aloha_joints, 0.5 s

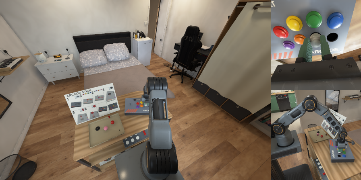R joints 24 51 91 0 39 -2, 516 -206 88, -1 0 -100, -38 -93 0, 23. Torso joints 503. Base. Camera 17 133 817, 68 -30 -67, -40 -92 0
[0.424, 0.885, 1.588, 0.000, 0.680, -0.037, 0.24, 0.503, 0.000, 0.000, 0.000]

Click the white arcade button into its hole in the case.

[0.424, 0.940, 1.567, 0.000, 0.645, -0.037, 0.00, 0.503, 0.000, 0.000, -0.001]
